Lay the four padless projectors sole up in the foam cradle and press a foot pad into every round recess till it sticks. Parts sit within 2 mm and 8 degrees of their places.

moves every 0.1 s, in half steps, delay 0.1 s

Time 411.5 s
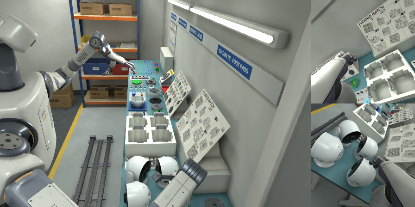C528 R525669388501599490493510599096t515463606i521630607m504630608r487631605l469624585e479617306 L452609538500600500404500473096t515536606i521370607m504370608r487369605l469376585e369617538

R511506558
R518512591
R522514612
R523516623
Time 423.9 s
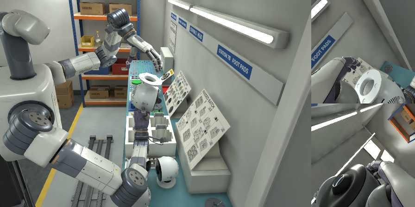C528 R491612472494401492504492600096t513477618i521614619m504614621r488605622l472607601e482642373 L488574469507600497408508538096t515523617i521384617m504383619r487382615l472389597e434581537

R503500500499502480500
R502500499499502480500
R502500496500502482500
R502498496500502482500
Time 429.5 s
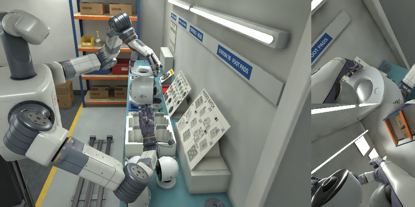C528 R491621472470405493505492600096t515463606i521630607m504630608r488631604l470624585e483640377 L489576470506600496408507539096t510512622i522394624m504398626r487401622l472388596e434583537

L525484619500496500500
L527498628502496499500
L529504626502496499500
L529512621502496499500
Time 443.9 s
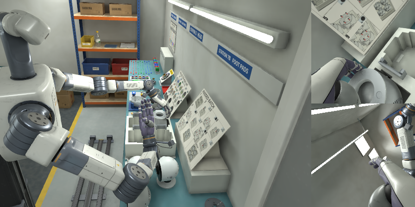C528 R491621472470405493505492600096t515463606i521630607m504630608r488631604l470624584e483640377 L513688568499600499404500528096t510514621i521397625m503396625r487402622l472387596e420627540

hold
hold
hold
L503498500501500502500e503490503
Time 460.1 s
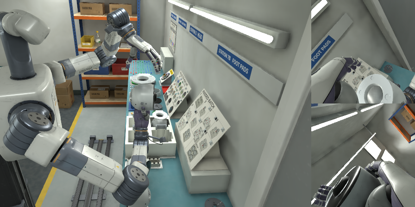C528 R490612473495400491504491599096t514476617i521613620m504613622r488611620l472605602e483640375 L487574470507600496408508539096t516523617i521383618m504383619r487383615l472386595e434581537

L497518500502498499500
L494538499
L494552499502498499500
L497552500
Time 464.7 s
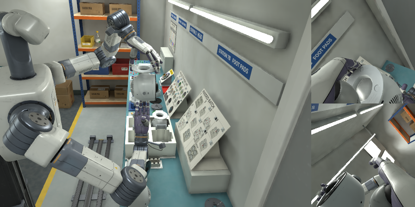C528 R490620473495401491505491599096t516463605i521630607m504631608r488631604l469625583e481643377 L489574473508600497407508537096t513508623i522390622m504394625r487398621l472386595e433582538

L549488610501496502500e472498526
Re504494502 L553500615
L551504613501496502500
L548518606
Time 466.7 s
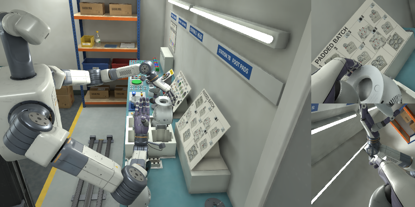C528 R490620473495401491505491599096t516464606i521630607m504631608r488631604l469625583e481643377 L515646530505600498405506532096t513508623i522390622m504394625r487398621l472386595e412618550

L500576500
L500564500
L500552500
L500528500
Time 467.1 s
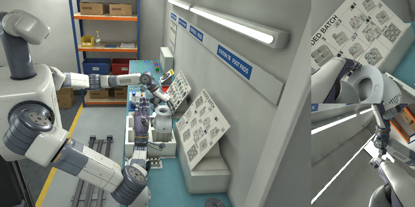C528 R490620473495401491505491599096t516464606i521630607m504631608r488631604l469625583e481643377 L515660530505600498405506532096t513508623i522390622m504394625r487398621l472386595e410625548

hold
hold
hold
hold
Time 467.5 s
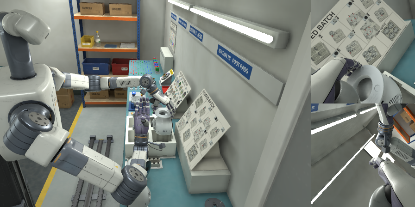C528 R490620473495401491505491599096t516464606i521630607m504631608r488631604l469625583e481643377 L515664530505600498405506532096t513508623i522390622m504394625r487398621l472386595e410627547

hold
L499496498
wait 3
L502508499501502502500
L502520496504506502500
L502530496
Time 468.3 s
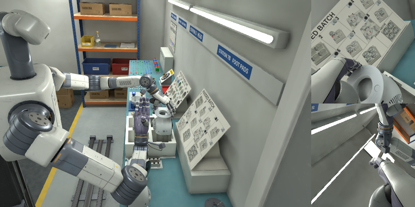C528 R490620473495401491505491599096t516464606i521630607m504631608r488631604l469625583e481643377 L515664530505600498405505532096t513508623i522390622m504394625r487398621l472386595e410627547

L500534497
L500536500e497508497
L497542500
L499548498
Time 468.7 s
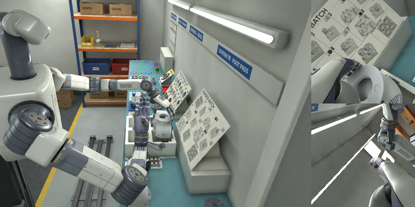C528 R490620473495401491505491599096t516464606i521630607m504631608r488631604l469625583e481643377 L516670530504600500406504534096t513508623i522390622m504394625r487398621l472386595e410629546

L499558498
L500562500
L500560500
L500550500
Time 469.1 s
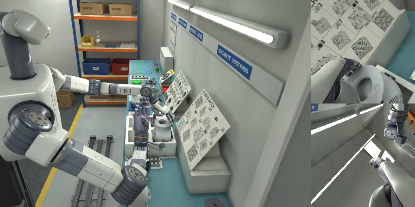C528 R490620473495401491505491599096t516464606i521630607m504631608r488631604l469625583e481643377 L516681530504600500406504534096t513508623i522390622m504394625r487398621l472386595e410632544

L500540500
L499530498
L499522498
L499512498
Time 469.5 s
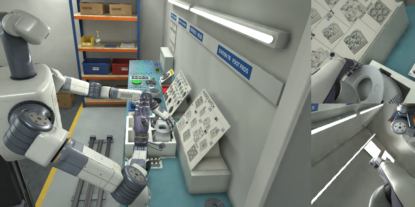C528 R490620473495401491505491599096t516464606i521630607m504631608r488631604l469625583e481643377 L516690530504600499406504534096t513508623i522390622m504394625r487398621l472386595e410636541

hold
hold
hold
hold
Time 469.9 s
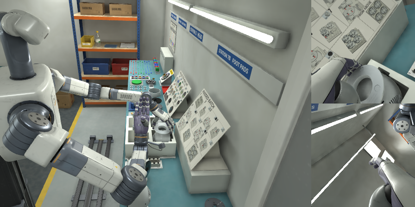C528 R490620473495401491505491599096t516464606i521630607m504631608r488631604l469625583e481643377 L516691530505600500406505534096t514508623i522390622m504394625r487398621l472386595e410636541

L501504502t498489501i500507502m500509501r501506501
Lt499498500i500502500m500502500r500501500
Lt500502500i500499499m500499499r500499500l500499499
Lt500504499i500496498m500497498r500497500l500496497
L500502500t500506499i500493496m500494496r500491499l499494494
Lt501514493i500490493m500489493r500487495l498493493
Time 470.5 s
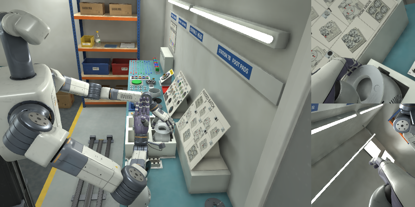C528 R490620473495401491505491599096t516464606i521630607m504631608r488631604l469625583e481643377 L516692530504600500406504534096t514512622i522387620m503391624r487395621l472383593e411636541

Lt501513493i499496497m500494496l499497497
Lt501507495i499502501m501498499r500495497l501502502
Lt501500499l502505506
Lt499497501l501506506
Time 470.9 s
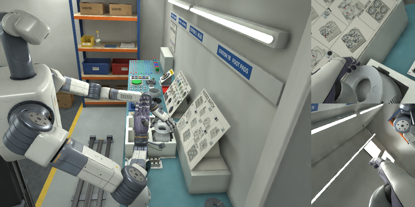C528 R490620473495401491505491599096t516464606i521630607m504631608r488631604l469625583e481643377 L516692530505600500406504534096t515524616i521383617m504384619r487384616l471380590e410636541

Lt499497502l501506506
Lr501501500
hold
Lt502500500
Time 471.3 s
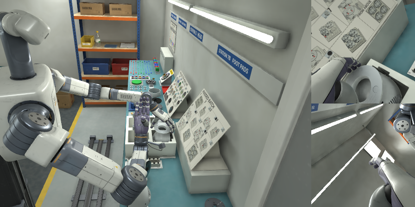C528 R490620473495401491505491599096t516464606i521630607m504631608r488631604l469625583e481643377 L516692530505600500406504534096t514521618i521385619m504385620r487384616l472387596e410636541

Lt501500500
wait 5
L500502500
hold
hold
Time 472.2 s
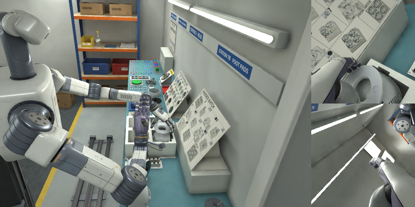C528 R490620473495401491505491599096t516464606i521630607m504631608r488631604l469625583e481643377 L516692530505600500406504534096t515521618i521385619m504385620r488385616l472387596e410636541

hold
R503494503499498511500 L500480500
R505490506499498524500 L500458500
R506486508498496538500 L500430500
R508488509494496546500 L495416497
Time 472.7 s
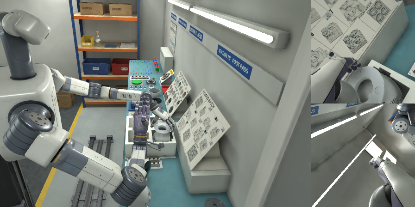C528 R491619474502400491505491600096t516464606i521630607m504631608r488631604l469625583e481643376 L516688530505600500406505534096t515521618i521385619m504385620r488385616l472387596e410635542

R510492510492494550500 L486398493498500501500e489460530
R512500508491494552500 L475392489498502501500e484456534
R510508510489492550500 L463390484
R508516509487490550500 L455394480500502503500
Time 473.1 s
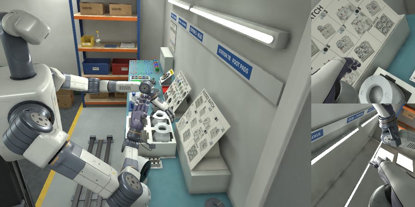C528 R494618475533406496504497600096t516464606i521630607m504631608r488631604l469625583e478647373 L513670529505600500406505535096t515521618i521385619m504385620r488385616l472387596e408628547

R508522509487490550500 L454392478500502503500
R505530509487490550500 L453392477
R502536509485488548500e488510482 L453392477500502503500
R501540507484488550500e492506481 L451392478500502503500
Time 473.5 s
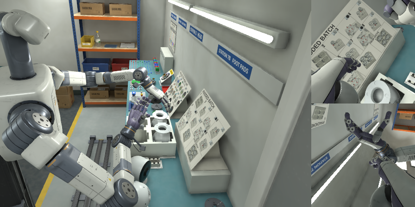C528 R497623478562422506497506600096t516464606i521630607m504631608r488631604l469625583e474651369 L505650525504600500407504536096t515521618i521385619m504385620r488385616l472387596e403621553

R498544507484488550500 L454394478
R495548507484488550500 L454392478500502503500
R491550505485490548500 L454392478
R491554502484490550500 L453392477500504503500
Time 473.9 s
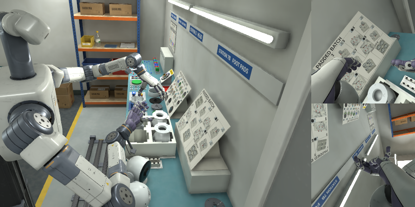C528 R497632480583447519486513598096t516464606i521630607m504631608r488631604l469625583e472652366 L495630521503600500407503537096t515521618i521385619m504385620r488385616l472387596e401614556

R487558500484490550500e505494488 L453394477
R486560499484490550500e510488487 L453392477e506448508
R483560496485492548500e510488490 L454392478500502503500e509444505
R481562492485492551500 L451392478
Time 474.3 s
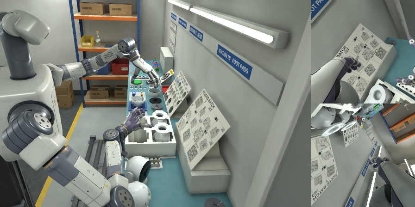C528 R496644480593478529475517595096t516464606i521630607m504631608r488631604l469625583e473652364 L486609516502600500408502538096t515521618i521385619m504385620r488385616l472387596e402605558

R480562491485494551500 L451392478500502503500
R480560488485496551500 L454396478
R479560487488498551500 L462414482500502503500
R479558484488500551500 L473436486
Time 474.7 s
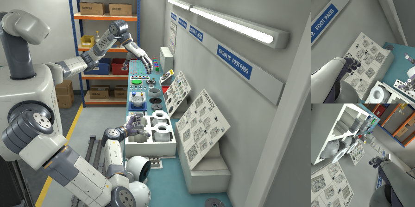C528 R492657479593512533465516592096t516464606i521630607m504631608r488631604l469625583e474650362 L477588512501600500408501539096t515521618i521385619m504385620r488385616l472387596e405594558

R478556482488502551500 L486464493
R479554481488502551500
R481552480488504551500 L498498501
R483548480489508553500e514484491
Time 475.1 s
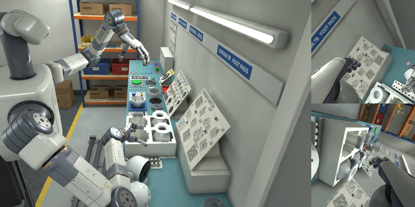C528 R487669475584545531461511591096t516464606i521630607m504631608r488631604l469625583e475648360 L473580510500600500408500540096t515521618i521385619m504385620r488385616l472387596e407590557

R484544477491510552500
R485540476491512552500
R487536477492514550500
R491532479492516550500 L502500499
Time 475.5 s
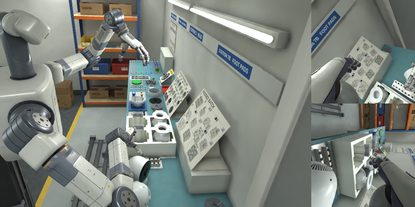C528 R483679471565572523464504593096t516464606i521630607m504631608r488631604l469625583e477646358 L473580510500600500408500540096t515521618i521385619m504385620r488385616l472387596e407590557

R493530479494518549500
R496526480492518548500
R499522480494520549500
R502518483495522548500
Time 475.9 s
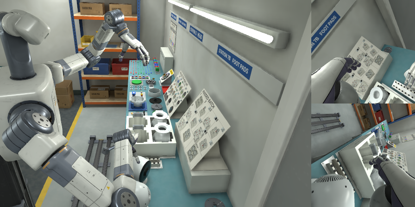C528 R481685466541590513474498597096t516464606i521630607m504631608r488631604l469625583e477645356 L473580510500600500408500540096t515521618i521385619m504385620r488385616l472387596e407590557

R504514483497524547500
R506510485497524544500
R508506488498520535500
R506504492497516528500
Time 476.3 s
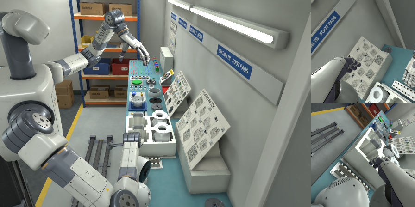C528 R480689463512599506490495599096t516464606i521630607m504631608r488631604l469625583e477645354 L473580510500600500408500540096t515521618i521385619m504385620r488385616l472387596e407590557

R505502496498510517500
hold
hold
R500522497
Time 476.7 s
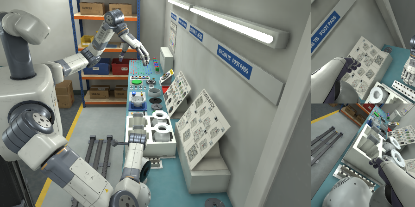C528 R480689462500600505498495600096t516464606i521630607m504631608r488631604l469625583e477645354 L473580510500600500408500540096t515521618i521385619m504385620r488385616l472387596e407590557

R501544494502498499500
R501566494
R502570496
R500562497
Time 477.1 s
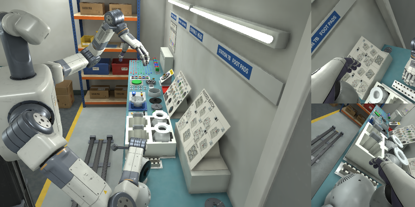C528 R481696461500600505497495600096t516464606i521630607m504631608r488631604l469625583e475647353 L473580510500600500408500540096t515521618i521385619m504385620r488385616l472387596e407590557

R499546498
R500526500
hold
R500502500
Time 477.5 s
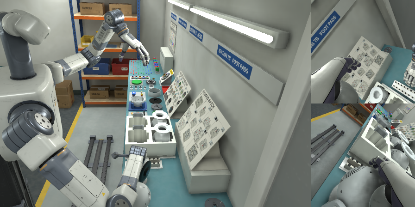C528 R481705461500600505497495600096t516464606i521630607m504631608r488631604l469625583e472649354 L473580510500600500408500540096t515521618i521385619m504385620r488385616l472387596e407590557

hold
hold
Rt500508507i500488510m500488510r500488510l502490511
Rt500512510
Rt500511509i500487510m500487510r500488510l502489511
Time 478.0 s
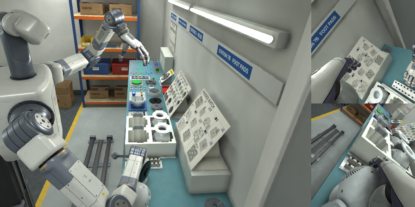C528 R481706461500600505497495600096t515465608i521628609m504629610r488629606l470623586e472650354 L473580510500600500408500540096t515521618i521385619m504385620r488385616l472387596e407590557

Rt500508505i500487508m500487508r500487508l501488509
Rt500503502i500497501m500498500r500493505l501493506
Rt499501500i500496501m500498499r500498501l500499501
Rt499508502i500494501m500497498r500498500
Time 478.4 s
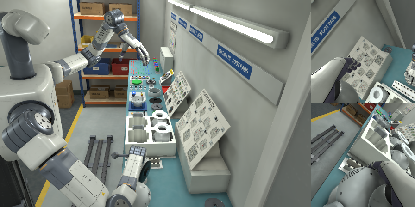C528 R480705461500600506497494600096t516475616i521616619m504617620r488614618l472608599e472650354 L473580510500600500408500540096t515521618i521385619m504385620r488385616l472387596e407590557

Rt500514505i499489504m500494501r500497501
Rr500496501
Rt501516506i499485506m500490505l500495503
Rt501517505m500490505r500496501l500495504
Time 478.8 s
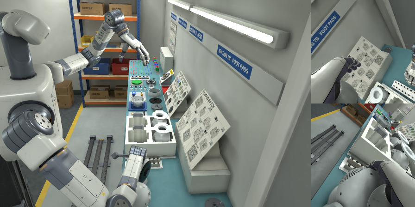C528 R481705461500600506497494600096t515481618i521614619m504616618r487614618l472611598e472650354 L473580510500600500408500540096t515521618i521385619m504385620r488385616l472387596e407590557

Rt500518505i500485506m501490504r500498501l500495503
Rt500519505i500485505m501490503l500497502
R500504497
R500492497i499485505r501498501
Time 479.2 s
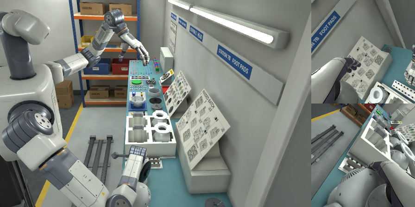C528 R481705461500600506497494600096t515481619i521613620m504615621r487613618l472604602e472649354 L473580510500600500408500540096t515521618i521385619m504385620r488385616l472387596e407590557

R500478497r501497501
R500450497
R501424502
R501398502
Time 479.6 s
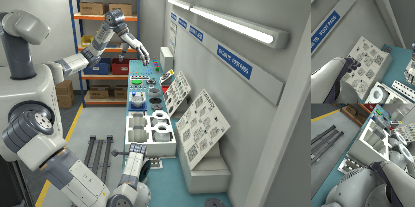C528 R481700461500600505497495600096t516481619i521612621m504614621r488611619l472604602e473648353 L473580510500600500408500540096t515521618i521385619m504385620r488385616l472387596e407590557

R500386503t498519505
R498378501
R500382500e536454506
R500400500e532458507
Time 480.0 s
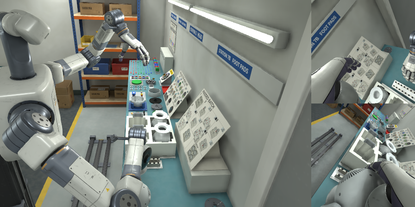C528 R481678461500600506497494600096t516480619i521612621m504614621r488611619l472604602e478642353 L473580510500600500408500540096t515521618i521385619m504385620r488385616l472387596e407590557

R500426500t497520504m500492501
R498458501
hold
hold
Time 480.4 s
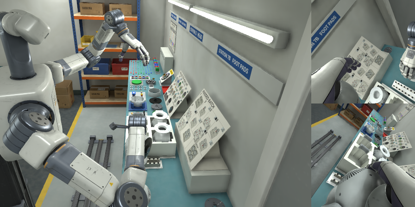C528 R481666461500600506497494600096t515481620i521612621m504614621r488612618l472604602e483636354 L473580510500600500408500540096t515521618i521385619m504385620r488385616l472387596e407590557

hold
R497516505498500491500r500496501 L499500496500504500500t500502499i500498499m500498499r500498499l500498498
R493536514496498480500 L499498493500506500500
R489558522495496465500 L498498488499510498500
